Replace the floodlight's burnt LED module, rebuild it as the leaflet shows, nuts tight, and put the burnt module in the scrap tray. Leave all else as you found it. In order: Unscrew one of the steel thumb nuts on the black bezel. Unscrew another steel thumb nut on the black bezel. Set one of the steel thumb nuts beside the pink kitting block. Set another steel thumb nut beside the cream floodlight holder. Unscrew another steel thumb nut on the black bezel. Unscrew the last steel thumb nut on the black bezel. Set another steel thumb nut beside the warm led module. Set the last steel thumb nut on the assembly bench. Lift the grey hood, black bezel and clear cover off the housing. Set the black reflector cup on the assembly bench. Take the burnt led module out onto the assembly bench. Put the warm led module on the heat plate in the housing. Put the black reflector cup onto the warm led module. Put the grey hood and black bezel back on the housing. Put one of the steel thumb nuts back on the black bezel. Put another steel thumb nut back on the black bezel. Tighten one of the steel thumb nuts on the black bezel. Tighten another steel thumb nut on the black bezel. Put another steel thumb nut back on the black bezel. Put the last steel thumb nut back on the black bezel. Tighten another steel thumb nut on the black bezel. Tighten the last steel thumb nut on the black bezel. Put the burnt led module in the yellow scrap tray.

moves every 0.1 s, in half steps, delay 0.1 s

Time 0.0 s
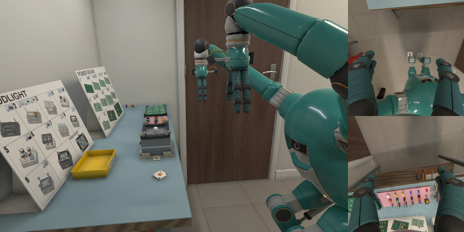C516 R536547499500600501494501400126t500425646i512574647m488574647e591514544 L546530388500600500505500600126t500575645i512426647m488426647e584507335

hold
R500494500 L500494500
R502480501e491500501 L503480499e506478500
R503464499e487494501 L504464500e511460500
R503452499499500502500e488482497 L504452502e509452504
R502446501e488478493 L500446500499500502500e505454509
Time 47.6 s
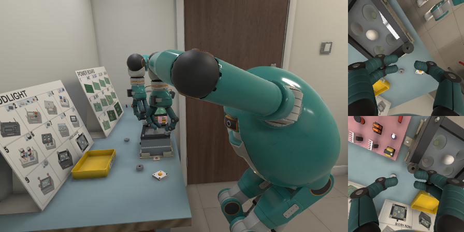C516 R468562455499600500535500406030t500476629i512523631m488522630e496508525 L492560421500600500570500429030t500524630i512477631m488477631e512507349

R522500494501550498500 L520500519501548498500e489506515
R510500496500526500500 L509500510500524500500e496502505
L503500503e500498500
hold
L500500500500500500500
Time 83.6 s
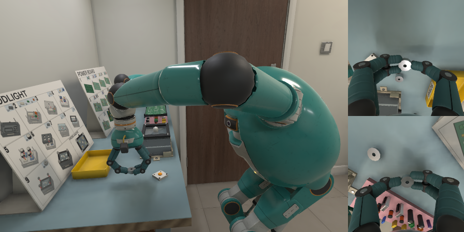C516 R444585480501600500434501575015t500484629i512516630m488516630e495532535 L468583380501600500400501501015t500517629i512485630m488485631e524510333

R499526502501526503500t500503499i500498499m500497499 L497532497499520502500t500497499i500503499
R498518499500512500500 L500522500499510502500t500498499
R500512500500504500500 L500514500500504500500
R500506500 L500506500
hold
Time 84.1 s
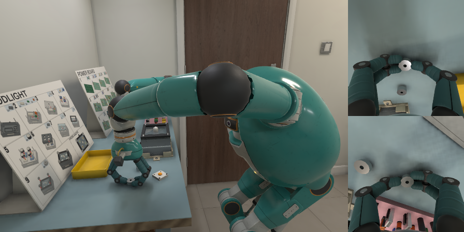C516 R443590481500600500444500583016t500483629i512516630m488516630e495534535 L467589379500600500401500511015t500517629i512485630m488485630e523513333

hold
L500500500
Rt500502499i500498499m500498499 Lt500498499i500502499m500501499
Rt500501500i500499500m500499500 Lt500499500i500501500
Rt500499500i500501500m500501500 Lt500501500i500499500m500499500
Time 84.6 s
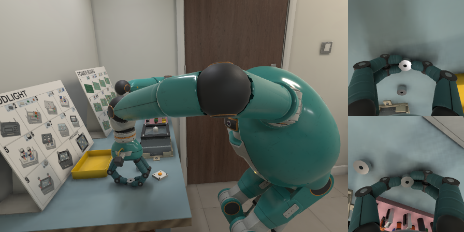C516 R443590481500600500444500583016t500483630i512516630m488516630e495534535 L467589379500600500401500511015t500517629i512485630m488485630e523513333

Rt500498500i500502500m500502500 Lt500502500i500498500m500498500
Rt500497500i500504500m500504500 Lt500504500i500496500m500496500
Rt500496500i500505500m500504500 Lt500505500i500495500m500495500
Rt500495500i500505500m500505500 Li500494500m500494500
Ri500503500m500503500 Lm500496500
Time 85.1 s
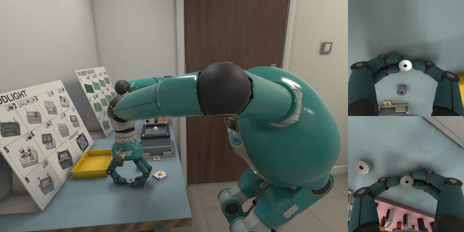C516 R443590480500600500444500583025t500478630i512521630m488521630e495534535 L467589379500600500401500511025t500522630i512480630m488480630e523513333

Rt500498500
Li500499500
R500498500500502500500 L500498500500502500500
R503480499498516499500 L500490500500512500500
R504458495499536497500 L500476500500526500500
R514432486501560498500e499460493 L502462501500542500500e506482500
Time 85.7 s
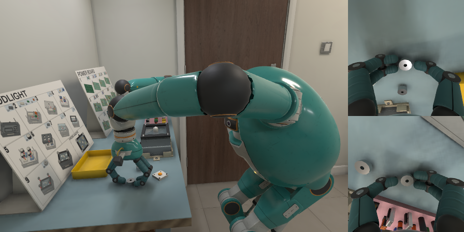C516 R444587480500600500451500587029t500476630i512522630m488522631e495533535 L467587379500600500402500518029t500524630i512477630m488477630e523512333

R527414472500578500500 L504450500500554500500
R544412455500590500500e502434484 L509440499500566500500e508490497
R559422440501598498500e505416476 L513434501500576500500e516482493
R567440430502598496500e510410470 L521436502500578500500e518478492
R572456426502596496500e508426464 L526438504500576500500e521480491
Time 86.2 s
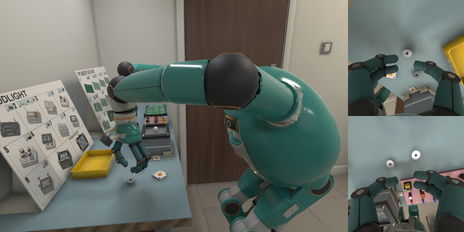C516 R454566469500600500528500596029t500476630i512522630m488522631e496513530 L469572379500600500428500569029t500524630i512477630m488477630e527507332

R575470423501596498500e504452463 L534446505500574500500
R578480420501596498500e500466457 L545454507500574500500
R576486421501594498500e500470452 L549464507500570500500
R572492426501588498500e502470449 L548478504500562500500
R560496438501572498500e503474456 L541490506501550498500
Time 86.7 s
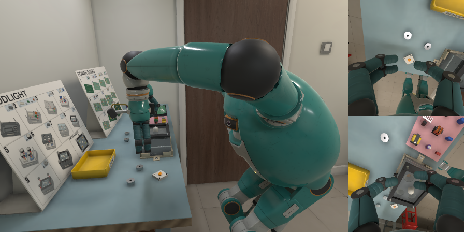C516 R475559448502600501592498540029t500476630i512522630m488522631e497502518 L481559381499600500488500599029t500524630i512477630m488477630e534504327

R542498455501552498500 L531496504501534498500
R523500475501532498500 L516498502501520498500
R508500490 L506500500
R501500498498502499500
hold
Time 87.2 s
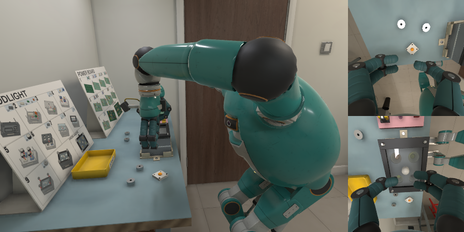C516 R483559439503600501600497507029t500476630i512522630m488522631e497500513 L486558382500600500511500599029t500524630i512477630m488477630e536504326

hold
Rt500492500i500509500m500509500
Rt500487505i500517510m500517510
Rt500482513i500523516m500523516
Rt500476515i500525514m500525514
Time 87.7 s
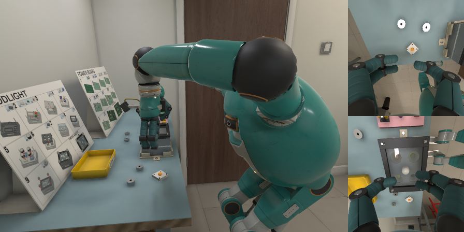C516 R483559439503600500600497507048t500468632i512533636m488533636e497500513 L486558381500600500511500599029t500524630i512477630m488477630e536504326

Rt500471510i500527507m500527507
Rt500469504i500527502m500527502
Rt500478501i500517501m500517501
Rt500486500i500512500m500512500
hold
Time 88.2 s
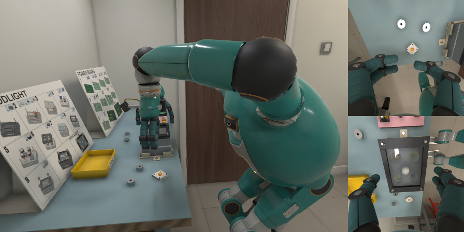C516 R483559439503600500600497507125t500428646i512570647m488570647e497500513 L486558382500600500511500599029t500524630i512477630m488477630e536504326

Lt500501501i500499501m500499501
Lt500510509i500490509m500491509
Lt500527517i500473517m500473517
Lt500540515i500458515m500458515
Lt500541507i500463508m500462508
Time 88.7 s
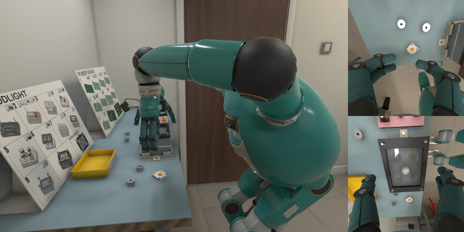C516 R483559439503600500600497507126t500424646i512574647m488574647e497500513 L486558382500600500511500599061t500540643i512461643m488461643e536504326

Lt500526500m500477501
Lt500514498i500487498m500487498
Li500493499
hold
Lm500498500
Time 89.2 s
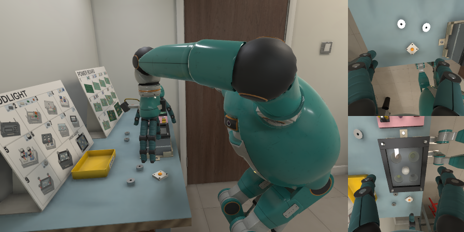C516 R483559439503600500600497507126t500424646i512574647m488574647e497500513 L486558382500600500511500599126t500575645i512427647m488427647e536504326

R500510500t500502500i500499500m500499500 Lt500489500i500509500m500509500
R500526500t500508503i500494502m500494502 Lt500487500i500512500m500513500
R500540500t500503500i500499500m500499500 Li500511500
R500546500t500507502i500495502m500495502 Lt500492499i500510499m500511499
R500544500t500512503i500491503m500491503 Lt500494500i500511500m500512500
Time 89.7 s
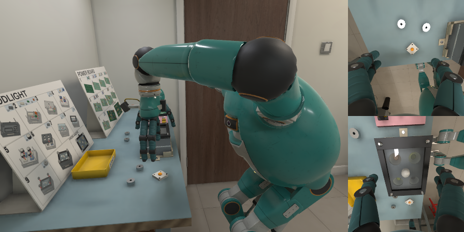C516 R483565439503600500600497507124t500430647i512571648m488571648e496503513 L486558382500600500511500599106t500562646i512438647m488439647e536504326

R500538500t500499499i500499499m500500499 Lt500494500i500511500m500512500
R500524500t500499499i500500499m500501499 Lt500494500i500512500m500513500
Rt500503500i500498500m500498500 Lt500493500i500511500m500512500
R500502500t500515502i500489502m500489502 Lt500493500i500511500m500512500
Rt500514502i500489502m500489502 Lt500492500i500512500m500512500
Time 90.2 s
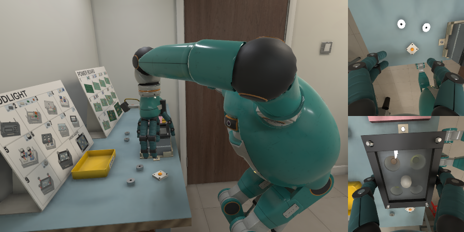C516 R483572439503600500600497507115t500435648i512566648m488567649e495506513 L486558382500600500511500599080t500553646i512455647m488457646e536504326

Rt500491497i500506498m500505498 Lt500491500i500512500m500511500
Rt500488496i500509497m500509497 Lt500491500i500511500m500505500
Rt500487495i500510496m500510496 Lt500491500i500505500m500505500
Rt500495498i500504498m500504498 Lt500489500i500504500
Rt500500501 Lt500499500m500501500
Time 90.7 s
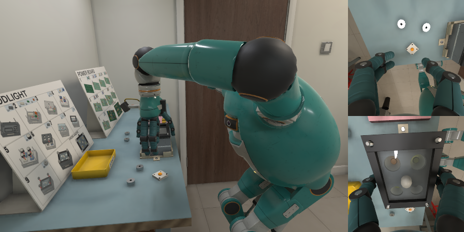C516 R483572439503600500600497507126t500427644i512571646m488571646e495506513 L486558382500600500511500599055t500540646i512468647m488468647e536504326

Ri500499501m500499501 Lt500496499i500506499m500505499
Rt500502501 Lt500496500i500501500m500501500
hold
Rt500504500i500495500m500495500 Lt500495500
Rt500512500i500488500m500489500 Lt500496499i500502499m500503499
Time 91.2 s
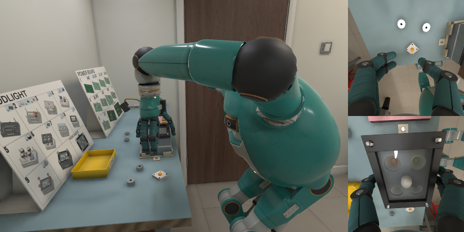C516 R483572439503600500600497507125t500429646i512571647m488571647e495506513 L486558382500600500511500599045t500533646i512471647m488471646e536504326

Ri500488500m500489500 Lt500498500i500499500m500499500
Rt500501500i500499500m500500501 Li500499500m500499500
Rt500503501i500497501m500498501
Rt500511503i500492502m500493502
Rt500517502i500487502m500487501
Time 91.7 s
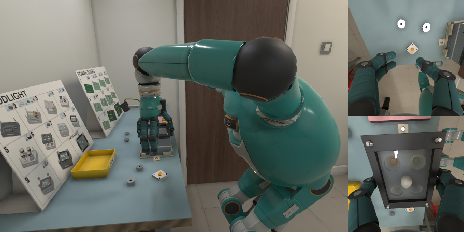C516 R483572439503600500600497507109t500437646i512562647m488563648e495506513 L486558382500600500511500599043t500531645i512470647m488470646e536504326

Rm500489501
R500496500t500515501i500487502m500488501 L501500503
R500480500 L502500512
R500462500 L502500522
R502448501i500487501 L501500535
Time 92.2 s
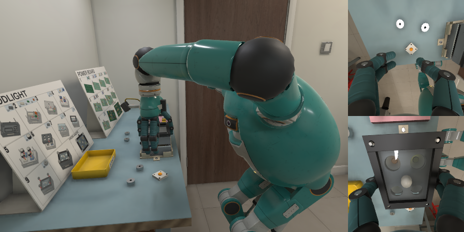C516 R483568439503600500600497507105t500439646i512561647m488561647e495504513 L486558384500600500511500599043t500531645i512470647m488470646e535504327

R502442501 L501500544
R500442500 L503500555
R499444502 L504500564
R497450514e514474508 L505500567e466484540
R492456529 L504500569
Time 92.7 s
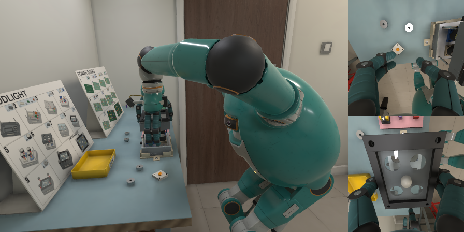C516 R483554441503600500600497507105t500439646i512561647m488561647e498498514 L487559399500600500511500599043t500531645i512470647m488470646e526501336

R485470557 L504498569
R479486582 L502500568
R473496597 L502500570
R473498597 L504500569
R475500593 L506500565e474486554
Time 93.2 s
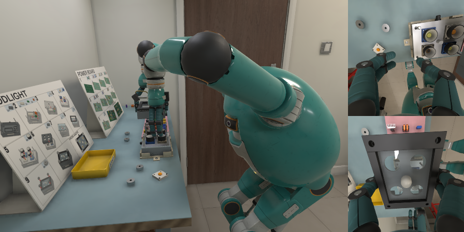C516 R477550462503600500600497507105t500439646i512561647m488561647e502499532 L488558418500600500511500599043t500531645i512470647m488470646e516499349

R475498593 L503500562
R475498593e531504562 L502504553
R476498590 L501508544
R483498569 L502512527
R487498547 L501512513
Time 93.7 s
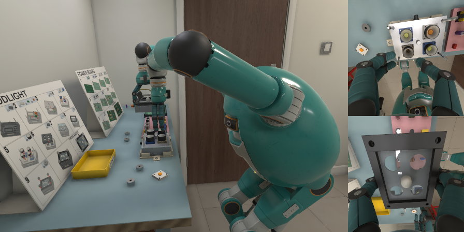C516 R471550486503600500600497507105t500439646i512561647m488561647e510501548 L489560431500600500511500599043t500531645i512470647m488470646e511497360

R493498523 L500508504
hold
hold
hold
hold
L500516500
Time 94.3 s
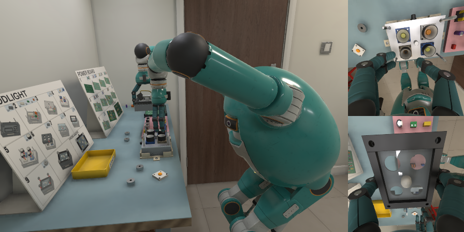C516 R470550489503600500600497507105t500439646i512561647m488561647e511502550 L489561432500600500511500599043t500531645i512470647m488470646e511498361

L502532501
L502540501
L500540500
L500532500
L500520500
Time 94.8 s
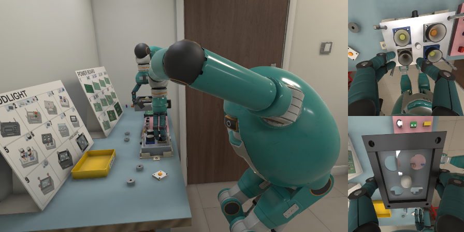C516 R470550489503600500600497507105t500439646i512561647m488561647e511502550 L489570432500600500511500599043t500531645i512470647m488470646e509502361

L500510500
hold
hold
Lt500496500i500504500m500504500
Lt500489500i500511500m500511500
Lt500497500i500503500m500502500
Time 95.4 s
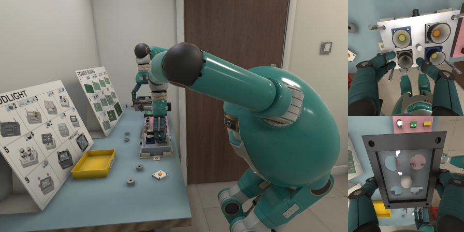C516 R470550489503600500600497507105t500439646i512561647m488561647e511502550 L489572432500600500511500599037t500527646i512473647m488473646e508503361

Lt500498500i500502500m500502500
Lt500499500i500501500m500500501
Lt500495499i500504499m500504499
Lt500497500i500504500m500503500
Li500501500
Lt500496499i500503499m500503499
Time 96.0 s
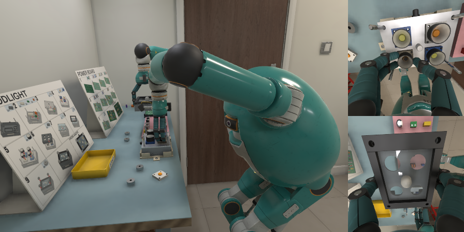C516 R470550489503600500600497507105t500439646i512561647m488561647e511502550 L489572432500600500511500599027t500522645i512478647m488478646e508503361

Lt500494498i500505499m500504499
hold
L500496500i500505499m500504499
L501488498t500495499
L502476496m500504499
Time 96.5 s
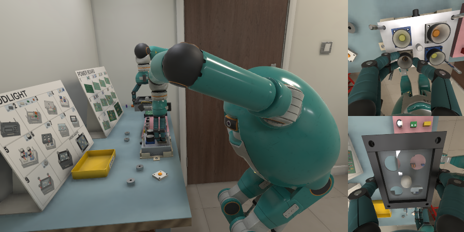C516 R470550489503600500600497507105t500439646i512561647m488561647e511502550 L489571432500600500511500599024t500521645i512480646m488479646e509502361

L501464492
L504456476m500505499e521476480
L507450457
L510456433
L512466412
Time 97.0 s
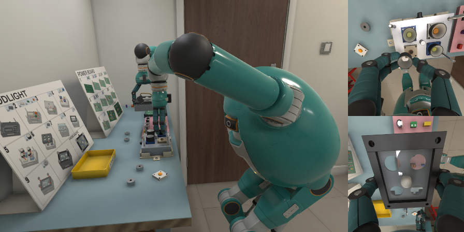C516 R470550489503600500600497507105t500439646i512561647m488561647e511502550 L490560425500600500511500599023t500521645i512480646m488480646e515498352

L513480399498500499500
L514494398e560508421
L514506398e564514423
L515516396e567522426
L516530398
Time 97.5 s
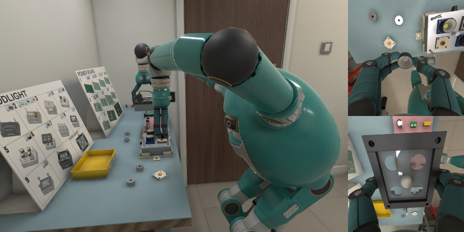C516 R470550489503600500600497507105t500439646i512561647m488561647e511502550 L493558398500600500511500599023t500521645i512480646m488480646e532501330

L515542407
L511556420
L508568434
L506572453
L506570470
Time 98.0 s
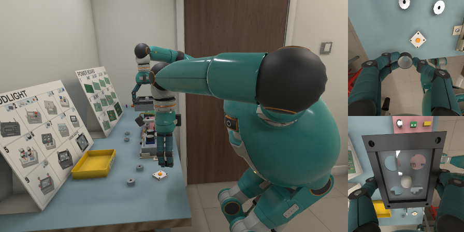C516 R470550489503600500600497507105t500439646i512561647m488561647e511502550 L497572375500600500511500599023t500521645i512480646m488480646e545510319

L503556486
L500540494
L501526498
L500516500
hold
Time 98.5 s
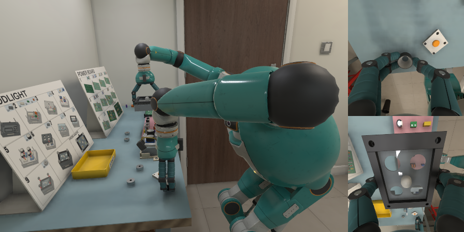C516 R470550489503600500600497507105t500439646i512561647m488561647e511502550 L497584372500600500511500599023t500521645i512480646m488480646e546513318

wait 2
Lt500497499i500502499m500502499
Ri500488501m500487501 Lt500501500i500501500m500501500
Lt500502500i500498500m500498500
Lt500503500i500497500m500497500
Lt500503500i500495500m500496500
Lt500506500i500494500m500494500
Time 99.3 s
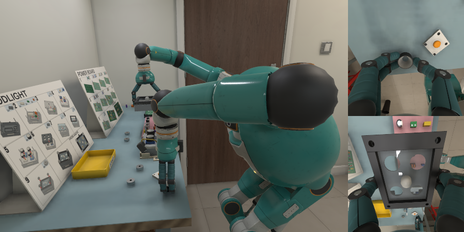C516 R470550489503600500600497507105t500438646i512560647m488560647e511502550 L497585372500600499511500599028t500523645i512478646m488478646e546513318

hold
hold
hold
hold
L500494500
L500482500e507488499
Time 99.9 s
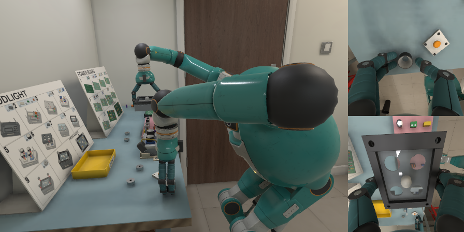C516 R470550489503600500600497507105t500438646i512560647m488560647e511502550 L497585372500600499511500599039t500529645i512472646m488472646e546513318

L500472500
L500472500
L502482501
L500492500
L500498500
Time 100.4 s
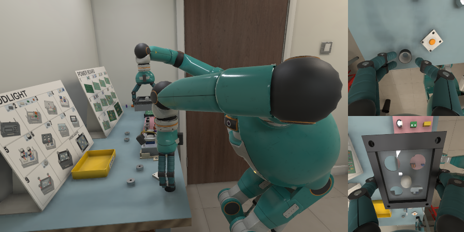C516 R470550489503600500600497507105t500438646i512560647m488560647e511502550 L497579372500600500511500599039t500529645i512472646m488472646e547511318

hold
hold
Lt500507501i500502501m500502501
Li500505499m500505499
hold
Lt500507501i500505499m500505499
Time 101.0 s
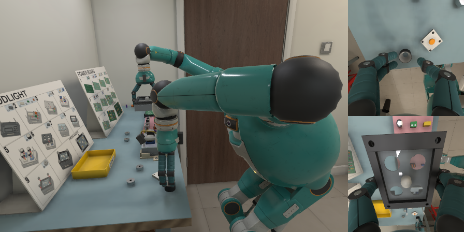C516 R470550489503600500600497507105t500438646i512560647m488560647e511502550 L497579372500600500511500599041t500535646i512476646m488476646e547511318

Lt500507500i500505499m500504499
Lt500507500m500504499
Lt500507500i500505499m500504499
Lt500507500i500504499m500504500
Lt500507500i500504499m500503500
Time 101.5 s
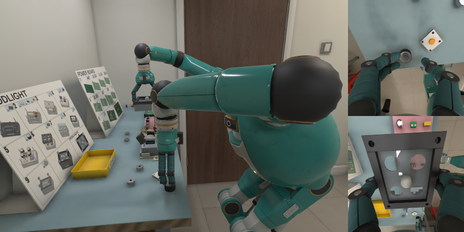C516 R470550489503600500600497507105t500438646i512560647m488560647e511502550 L497579372500600500511500599045t500544647i512482645m488481645e547511318

Lt500507500i500504500m500503500
Lt500507499i500504499m500504499
Lt500507499i500504499m500504499
L500496500502500501500t500507499i500504499m500504499
L498476504502498501500i500504499m500504499
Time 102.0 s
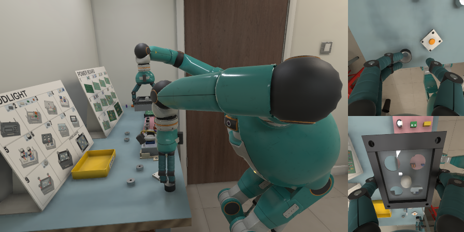C516 R470550489503600500600497507105t500438646i512560647m488560647e511502550 L497579372500600500511500599050t500555646i512487644m488486644e547511318

L497452512504496502500t500504500
L492436540504494500500t500503500i500503500m500503500
L489430569507490499500t500503500i500503500m500503500
L484444593507490499500t500503500i500503500m500503500e441468543
L482464607506490500500i500504499m500504499e432466556
